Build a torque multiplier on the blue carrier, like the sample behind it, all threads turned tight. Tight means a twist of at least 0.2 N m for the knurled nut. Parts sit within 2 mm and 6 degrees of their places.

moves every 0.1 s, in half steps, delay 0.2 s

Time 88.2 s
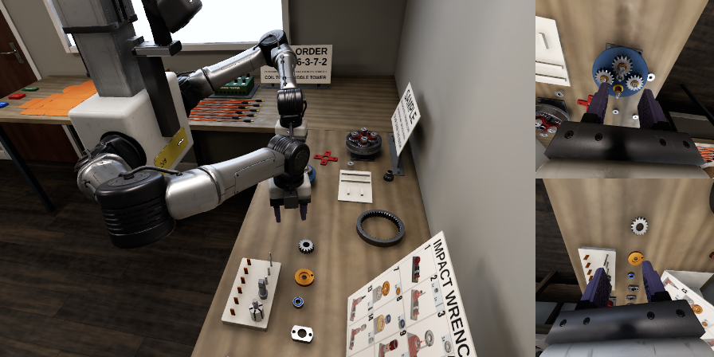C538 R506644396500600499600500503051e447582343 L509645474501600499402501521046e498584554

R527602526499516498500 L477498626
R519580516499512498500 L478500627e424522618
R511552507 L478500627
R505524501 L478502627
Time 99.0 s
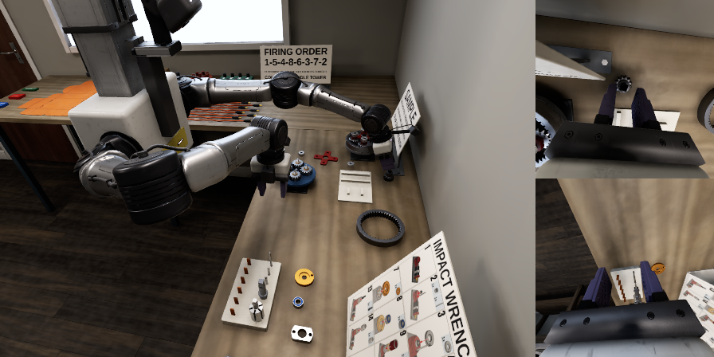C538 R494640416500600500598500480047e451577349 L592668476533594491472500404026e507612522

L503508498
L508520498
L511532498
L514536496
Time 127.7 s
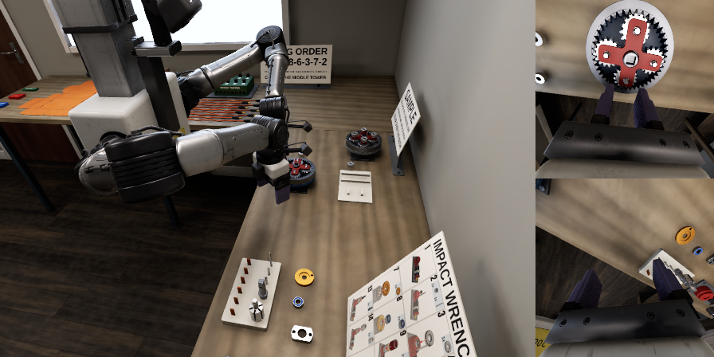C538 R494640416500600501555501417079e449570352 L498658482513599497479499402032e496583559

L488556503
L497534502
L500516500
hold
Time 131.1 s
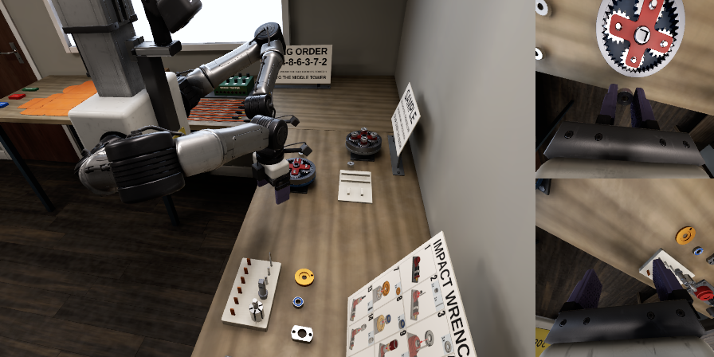C538 R494640416500600501555501417079e449570352 L493653483517599499496500400024e495579559

L540512490501434497500
L525520494501458497500
L511526498501482497500
R500500500 L503520501500496500500
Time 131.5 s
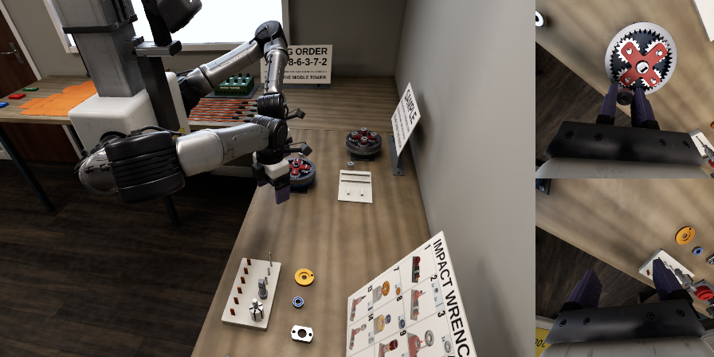C538 R494640416500600501555501417079e449570352 L503653480515599508547500412024e497578553

L500510500
L500502500
hold
hold
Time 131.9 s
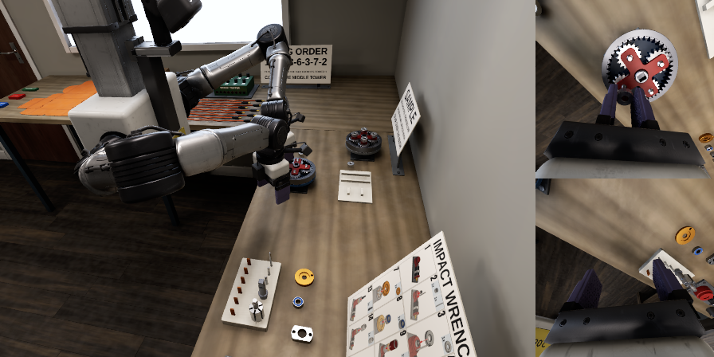C538 R494640416500600501555501417079e449570352 L504657480515598509554500416024e498580551

L500506500
L500512500
L500516500499498498500
L500518500
L500514500
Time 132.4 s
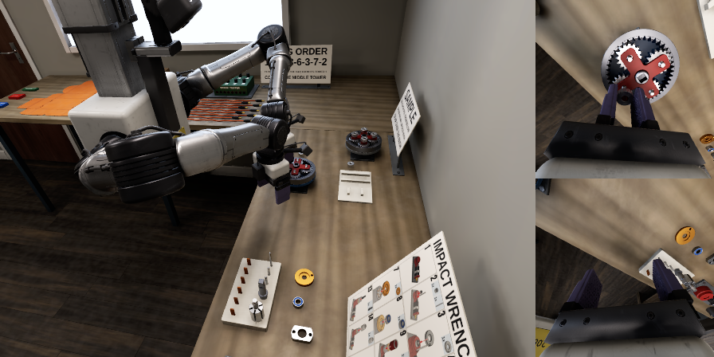C538 R494640416500600501555501417079e449570352 L504658480515598509554500416024e498581551

L500510500498508501500
L500504500498544501500
L500502500500584500500e493502523
L500502500500602500500
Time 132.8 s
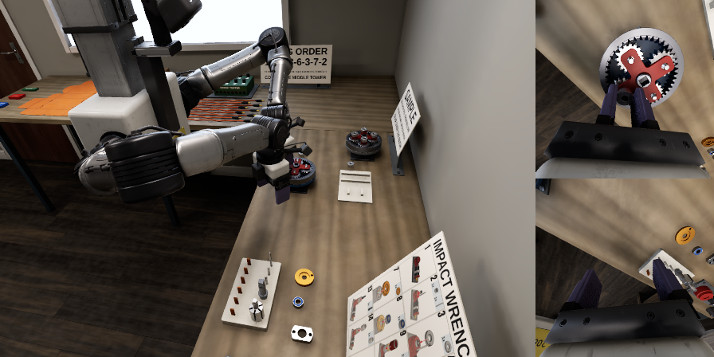C538 R494640416500600501555501417079e449570352 L504661480515598509553499415024e499583551

L500502500500606500500
L500502500500606500500e491508531
L500502500500606500500
L500502500500606500500
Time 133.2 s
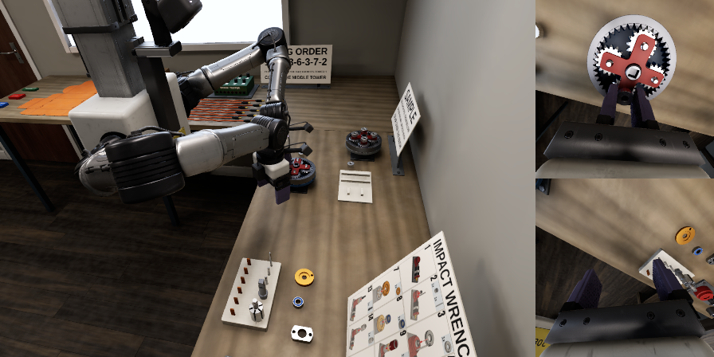C538 R494640416500600501555501417079e449570352 L504661480517598497488499401024e497584557

L500502500500600500500e494512525
L500498500500564500500
L500496500
L500494500500504500500
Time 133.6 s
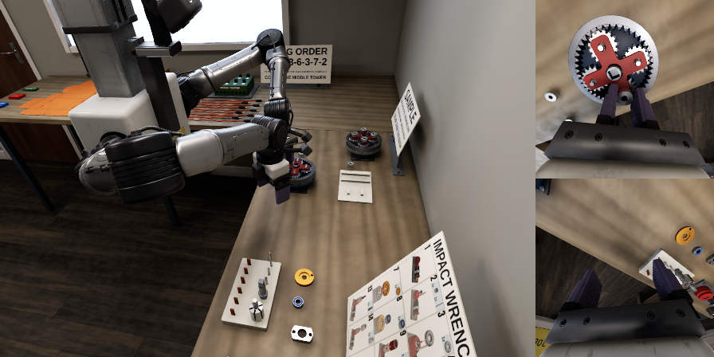C538 R494640416500600501555501417079e449570352 L504661480510598486422499437024e496586563

hold
hold
L500496500
L500498500500500500510
L500498500500500500506
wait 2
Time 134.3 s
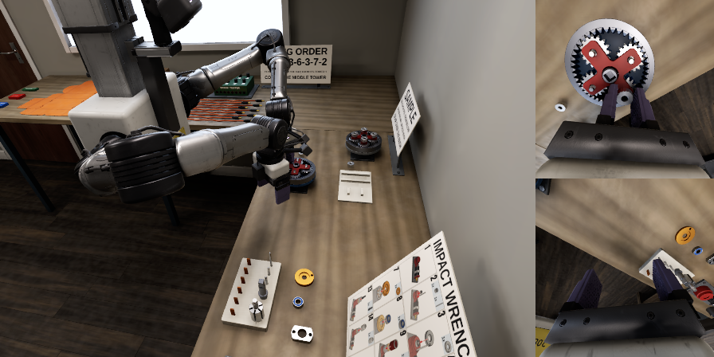C538 R494640416500600501555501417079e449570352 L504661480509598485416499445024e496586563

L499502503501500502500
L499504503509500507500
L500506500515500510500
L501504497519500512500
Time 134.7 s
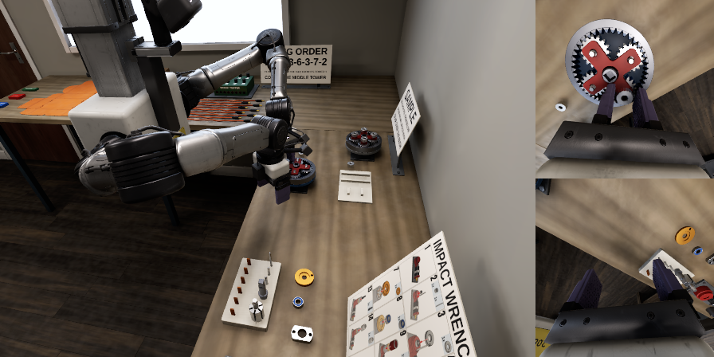C538 R494640416500600501555501417079e449570352 L504661480509599485416499446030e496586563

L500504500519500512500
L498502501513500506500
L498502501
hold
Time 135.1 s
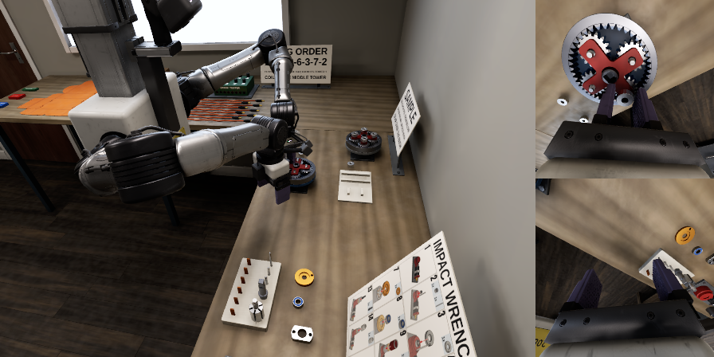C538 R494640416500600501555501417079e449570352 L504662480501600497416499445030e498585557

L500500500500500500497
hold
L503500501
L507500503
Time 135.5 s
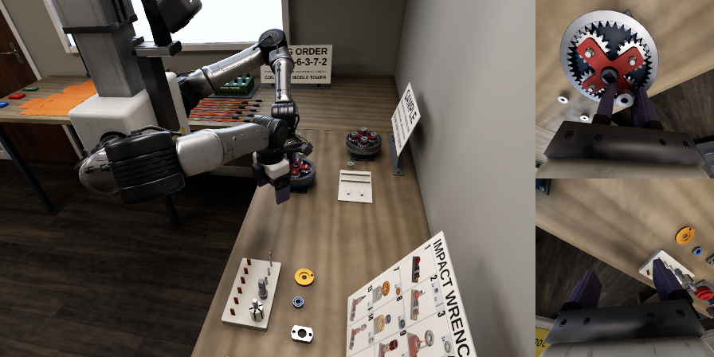C538 R494640416500600501555501417079e449570352 L504662480500600500416500445029e498585556

L505500509
L492500521
L480500533e487494529
L481500519e493492511
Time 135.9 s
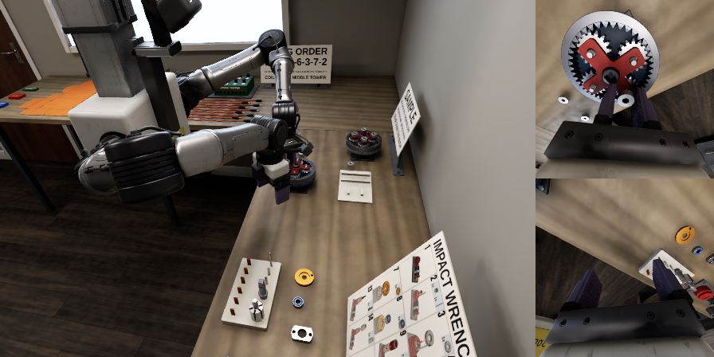C538 R494640416500600500555501417079e449570352 L504662481500600499416499446027e498585557

L494500490
L513500464
L527500451
L527500460
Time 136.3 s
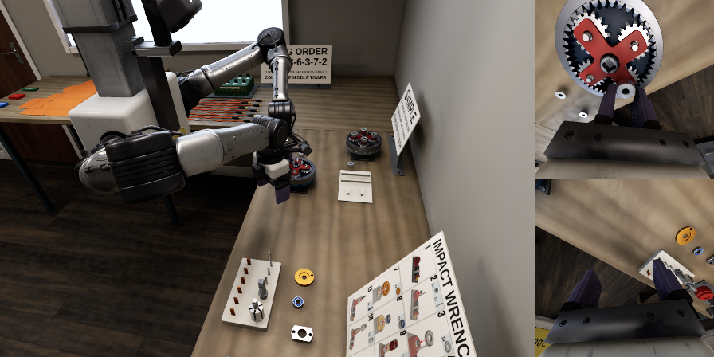C538 R494640416500600501555501417079e449570352 L502662483500600500416500445028e497584559

L523500479498500501500
L504500511
L488500538
L475500548
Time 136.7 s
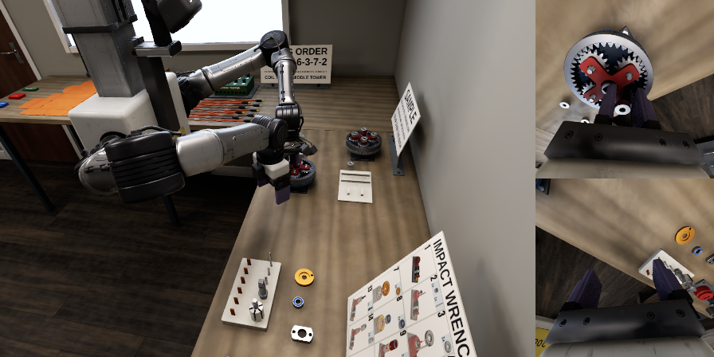C538 R494640416500600500555501417079e449570352 L507662476500600500416499445027e500585552

L471500545e482490536
L481498519e492490514
L494498490e503496486
L513500464
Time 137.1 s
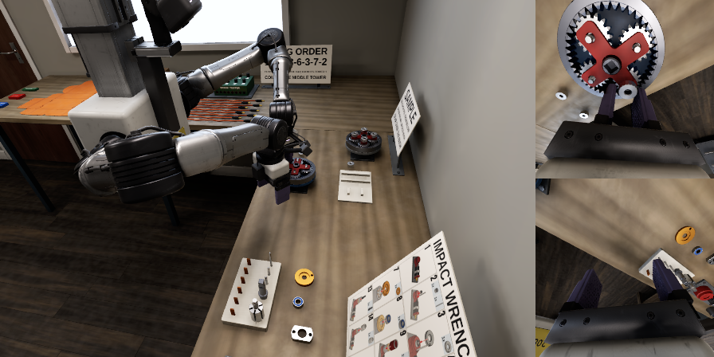C538 R494640416500600501555501417079e449570352 L501662484500600499416499445027e497585559

L527500451
L527500460
L521500480
L504500511
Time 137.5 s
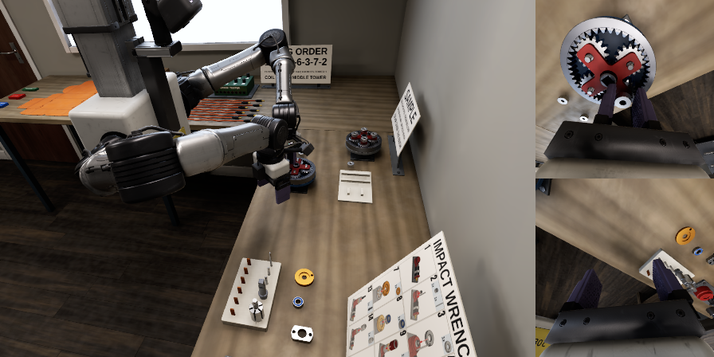C538 R494640416500600501555501417079e449570352 L505662478500600500417500445027e499585554

L488500538
L475500548
L471500545e483492538
L481500519
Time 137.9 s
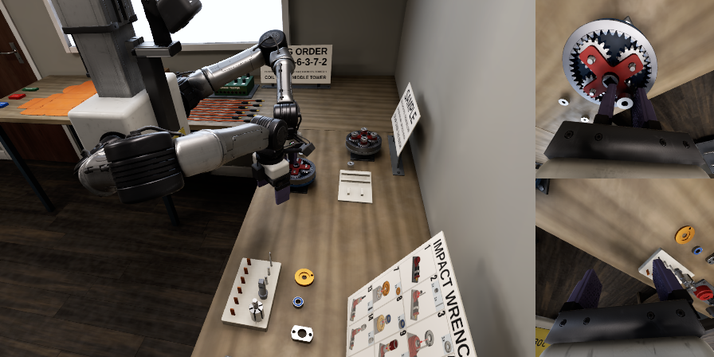C538 R494640415500600500555501417079e449570352 L504662480499600499416499445028e499585555

L494500490
L513500464
L527500451
L527500460
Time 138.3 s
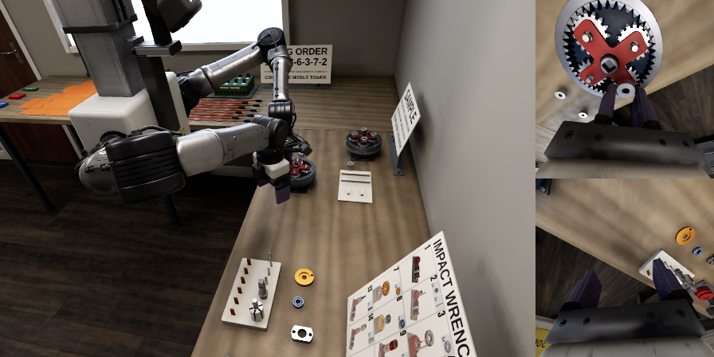C538 R494640416500600501555501417079e449570352 L502662483500600500417500445028e497584559

L521500480
L504500511
L490500534
L484500528
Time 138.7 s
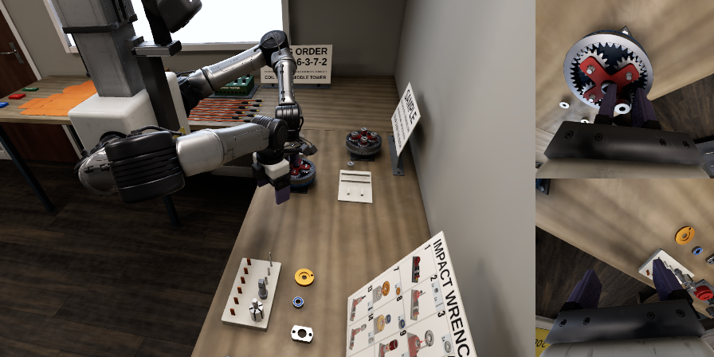C538 R494640416500600500555501417079e449570352 L507662476500600500416500445027e500585552

L489500513
L497500502
hold
hold
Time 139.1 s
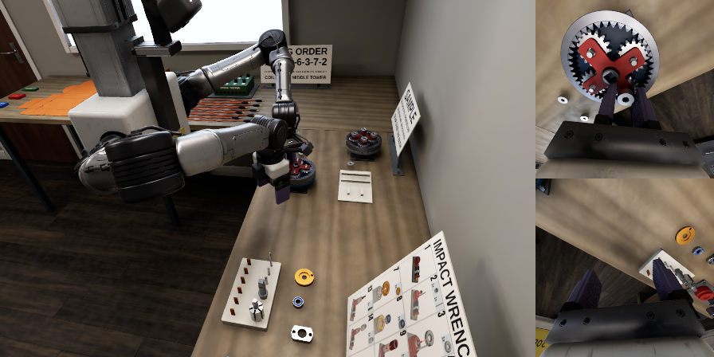C538 R494640416500600501555501417079e449570352 L504662481500600499416499445027e498585556

hold
L504498502
L507498508
L492500521e491494520
L479500531e487494529
